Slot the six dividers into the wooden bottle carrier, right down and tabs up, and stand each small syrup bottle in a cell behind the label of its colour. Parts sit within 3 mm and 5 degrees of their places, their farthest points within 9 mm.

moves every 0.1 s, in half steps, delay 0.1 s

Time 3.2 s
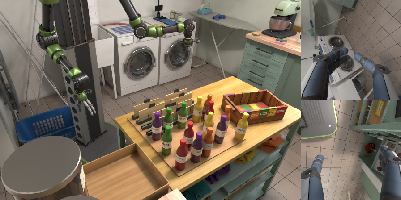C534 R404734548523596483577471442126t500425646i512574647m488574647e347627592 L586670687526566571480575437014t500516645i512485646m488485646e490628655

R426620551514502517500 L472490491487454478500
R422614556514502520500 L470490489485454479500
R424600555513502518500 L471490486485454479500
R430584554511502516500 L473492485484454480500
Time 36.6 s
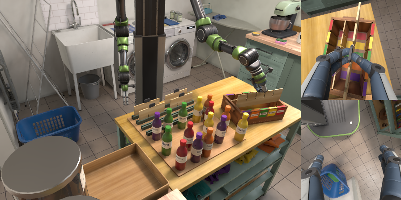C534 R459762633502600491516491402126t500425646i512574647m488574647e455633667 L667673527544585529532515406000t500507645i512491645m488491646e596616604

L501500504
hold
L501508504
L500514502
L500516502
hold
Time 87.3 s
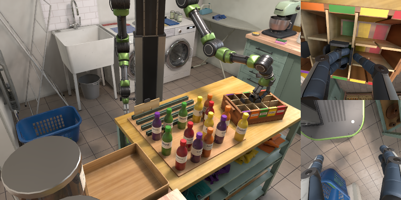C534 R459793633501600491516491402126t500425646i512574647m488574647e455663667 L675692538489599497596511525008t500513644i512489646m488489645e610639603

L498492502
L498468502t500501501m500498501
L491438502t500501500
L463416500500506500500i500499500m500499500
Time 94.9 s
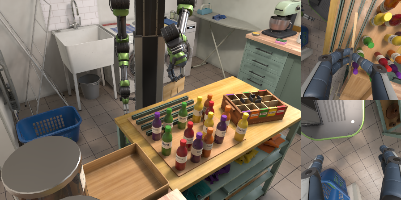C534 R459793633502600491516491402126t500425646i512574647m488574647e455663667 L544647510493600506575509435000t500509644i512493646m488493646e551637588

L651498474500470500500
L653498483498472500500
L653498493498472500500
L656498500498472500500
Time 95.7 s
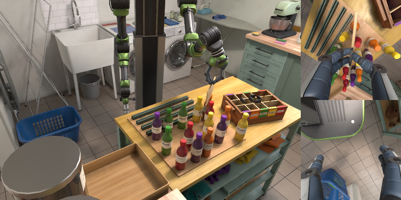C534 R459793633502600491516491402126t500425646i512574647m488574647e455663667 L592647504491600504591510461000t500509644i512493646m488493646e574634583

L652498526500472500500
L650496535500472500500
L649496539500472500500
L649498541500472500500
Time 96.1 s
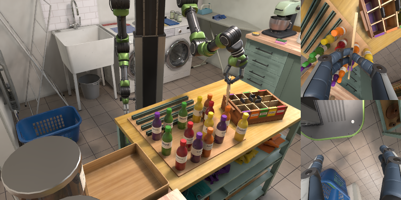C534 R459793633502600491516491402126t500425646i512574647m488574647e455663667 L615647507490599502596510475000t500509644i512493646m488493646e586631583

L648498543500472500500
L645498549498474498500
L643498556498474498500
L639498564500474500500
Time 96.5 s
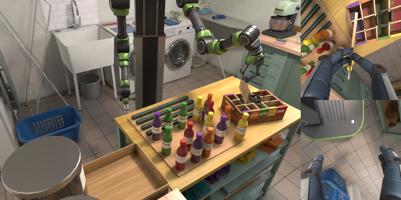C534 R459793633502600491516491402126t500425646i512574647m488574647e455663667 L639647513489599501599511490000t500509644i512493646m488493646e597629585

L638498570500474500500
L638498572500474500500t500480490i500519490m500517491
L635502573500474500500
L631512576500474500500
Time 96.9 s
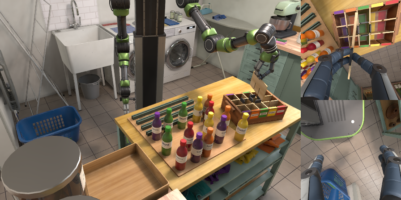C534 R459793633502600491516491402126t500425646i512574647m488574647e455663667 L661647523489599499599511504000t500509644i512493646m488493646e608627589

L624526577500474500500
L611552574500478498500
L592578566500480498500
L563594549
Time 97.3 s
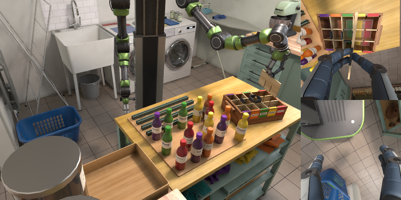C534 R459793633501600491516491402126t500425646i512574647m488574647e455663667 L681651534489599498598511517000t500509644i512493646m488493646e618624595

L536594531498492500500
L515568516
hold
hold
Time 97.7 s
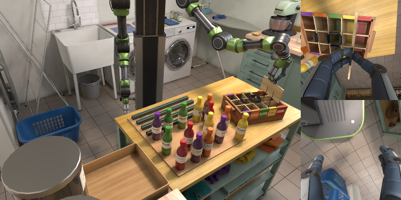C534 R459793633501600491516491402126t500425646i512574647m488574647e455663667 L689665540489599497597512523000t500509644i512493646m488493646e621627599

hold
hold
hold
hold
hold
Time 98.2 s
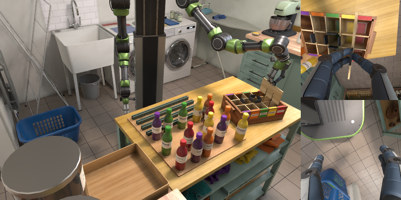C534 R459793633501600491516491402126t500425646i512574647m488574647e455663667 L690667540489599497597511523000t500509644i512493646m488493646e621628600

L496496501
L494496501
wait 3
L495502505502498498500
L494508509504496499500
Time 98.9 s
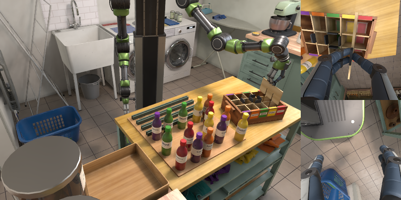C534 R459793633501600491516491402126t500425646i512574647m488574647e455663667 L689667540489599497597511523000t500509644i512493646m488493646e620628600

L494510507
L495510505
L495510503
L497514503
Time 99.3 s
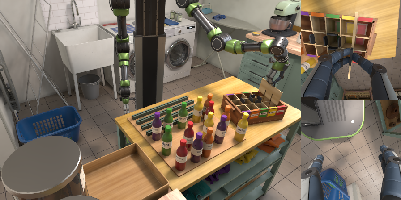C534 R459793633501600491516491402126t500425646i512574647m488574647e455663667 L689668541490599498596511525000t500509644i512493646m488493646e620628600

L497518503
L497520503
L498516502
hold
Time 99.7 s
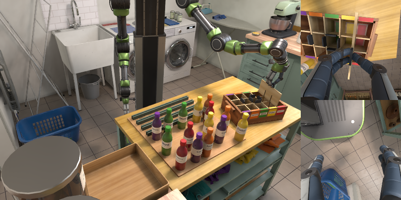C534 R459793633501600491516491402126t500425646i512574647m488574647e455663667 L689671541489599498596511525000t500509644i512493646m488493646e620629600

hold
hold
hold
L497516503
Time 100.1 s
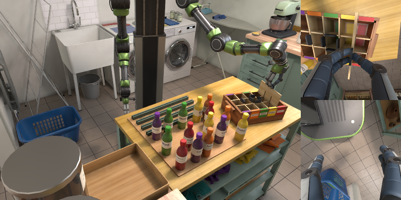C534 R459793633501600491516491402126t500425646i512574647m488574647e455663667 L689672541490599498596511525000t500509644i512493646m488493646e619629600

L497536503
L497554503
L498564502
L498570502
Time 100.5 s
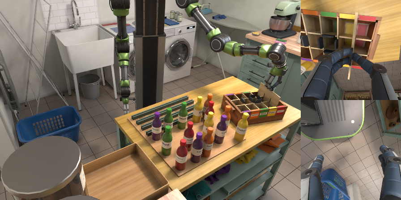C534 R459793633502600491516491402126t500425646i512574647m488574647e455663667 L689677541490599498596511525000t500509644i512493646m488493646e619630600

L498570502
L497564503
L497552503
L497542503
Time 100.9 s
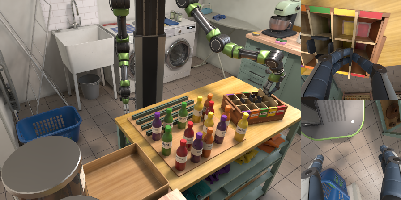C534 R459793633501600491516491402126t500425646i512574647m488574647e455663667 L689687541490599498596511525000t500509644i512493646m488493646e619631601

L497534503
hold
L497512503
hold
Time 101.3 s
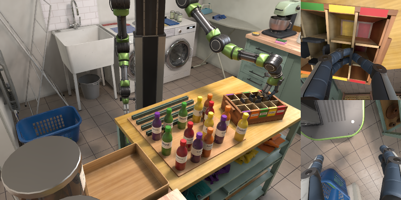C534 R459793633501600491516491402126t500425646i512574647m488574647e455663667 L689692541490599498596511525000t500509644i512493646m488493646e619631601

hold
L498498502t500485493i500515493m500513494
L498494502t500495498i500505498m500505498
Lt500501500i500499500m500499500
Lt500502500i500498500m500498500
Lt500503500i500497500m500497500
Lt500503500i500497500m500497500
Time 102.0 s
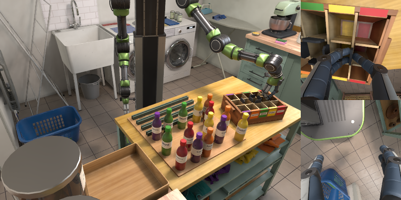C534 R459793633501600491516491402126t500425646i512574647m488574647e455663667 L689692541489599498596511525005t500512644i512491647m488490646e619631601

hold
Li500496500m500497500
L498492502t500501501i500496500m500497500
L496470501t500501501
L494442499t500501501
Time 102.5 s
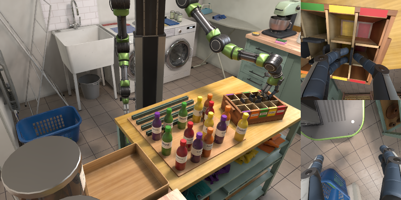C534 R459793633501600491516491402126t500425646i512574647m488574647e455663667 L689692541489599498596511525011t500515645i512486647m488487646e619631601

L484410488498504500500t500501500m500499500
L471392473496506499500t500504500i500496500m500495500
L451392452492512498500t500512500i500488500m500488500
L435406432489516495500i500489500
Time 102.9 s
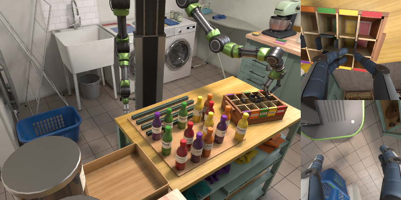C534 R459793633501600491516491402126t500425646i512574647m488574647e455663667 L686679539490599497597511523017t500518645i512483647m488483646e618631601

L420430417487520495500
L410452406487522495500
L406472399485524495500
L402484396482524496500
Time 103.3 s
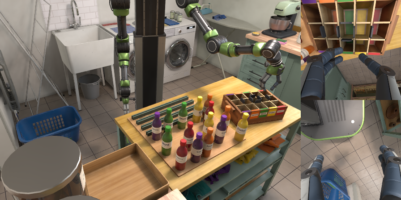C534 R459793633501600491516491402126t500425646i512574647m488574647e455663667 L675668525492599492599509512036t500527646i512474647m488474646e613631596

L402490396482524496500
L402494396482524496500
L402496396482524496500
L401498394482524498500
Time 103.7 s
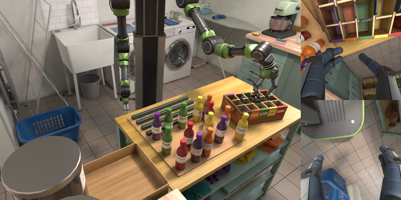C534 R459793633501600491516491402126t500425646i512574647m488574647e455663667 L660667509493598484600507498037t500527646i512474647m488474646e606631592

L401500394482526498500
L403500394482526500500
L402500396482524500500
L406502399482524500500
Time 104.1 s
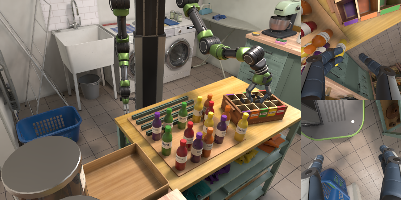C534 R459793633501600491516491402126t500425646i512574647m488574647e455663667 L645667492491597476599505484037t500527646i512474647m488474646e599629586

L415506411484520500500
L431510425485518501500
L453510453
hold
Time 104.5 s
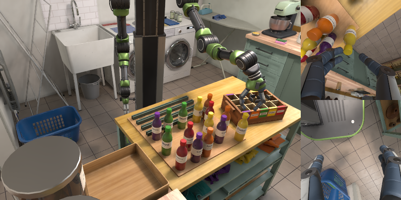C534 R459793633502600491516491402126t500425646i512574647m488574647e455663667 L632669478488594470596504473037t500527646i512474647m488474646e594625581

hold
hold
hold
hold
hold
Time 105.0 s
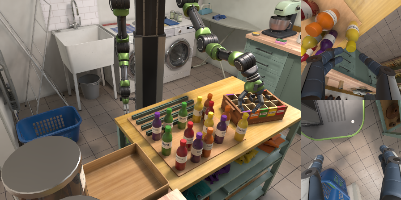C534 R459793633502600491516491402126t500425646i512574647m488574647e455663667 L630669475487594468596504471037t500527646i512474647m488474646e593623580

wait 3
L501514504500502500500
L501528504t500496500i500505500m500504500
L499542504t500495500
L500546502t500495500i500505500m500504500
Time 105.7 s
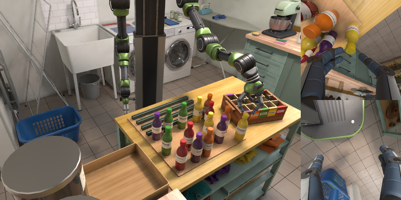C534 R459793633502600491516491402126t500425646i512574647m488574647e455663667 L631672476487594469596504471033t500525646i512476647m488476646e593624580

L500534502t500495500i500506500m500504500
L498520502t500495500i500505500m500504500
Lt500495500i500506500m500504500
Lt500495500i500500499m500504500
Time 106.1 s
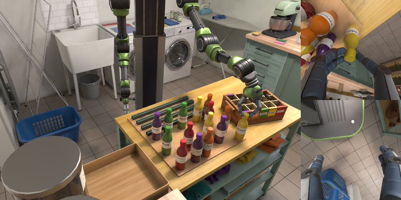C534 R459793633502600491516491402126t500425646i512574647m488574647e455663667 L631677475487594469596504471022t500519646i512481647m488480646e593624580

Lt500496498i500505498m500503499
Lt500487494i500512495m500510496
L500500502t500479490i500519493m500517494
Lt500478489i500520492m500518493
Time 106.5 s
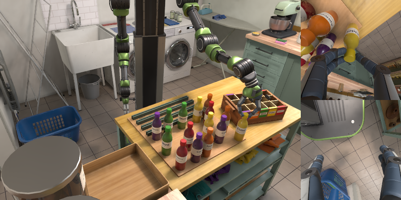C534 R459793633502600491516491402126t500425646i512574647m488574647e455663667 L630677476486594469596504471018t500517645i512482646m488481646e593624580

hold
L500494502t500484493i500515495m500513495
L501472504t500486495i500514496m500512496
L505444507
L515408514t500484493i500515495m500513495
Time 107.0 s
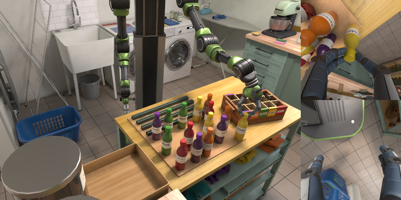C534 R459793633501600491516491402126t500425646i512574647m488574647e455663667 L631677476486594469596504471018t500517645i512482646m488482646e593624580

L527380526t500481492i500516494m500515495
L545374547500500500500t500479490i500518493m500516494
L562386563t500478489i500519492m500517493
L579412577502500500500
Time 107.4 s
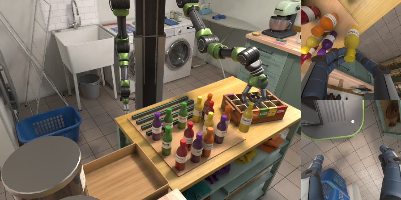C534 R459793633502600491516491402126t500425646i512574647m488574647e455663667 L635661480487594469596504471017t500517645i512483647m488482646e595625582

L591436586t500479490
L598458592504500501500
L603472597
L603482597
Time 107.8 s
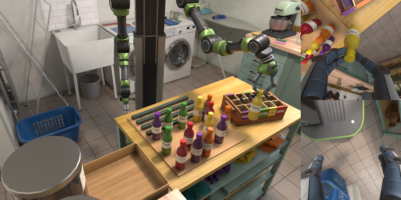C534 R459793633501600491516491402126t500425646i512574647m488574647e455663667 L650652492486594470596505471017t500516644i512483647m488482646e602627586

L603488599502500500500
L603492599
L603494599502500502500
L605494599
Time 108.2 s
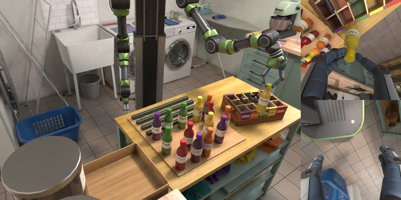C534 R459793633501600491516491402126t500425646i512574647m488574647e455663667 L666651507486595471596505471017t500516644i512483647m488482646e610630593

L601496596504500501500
L590500586
L572504571
L545502547
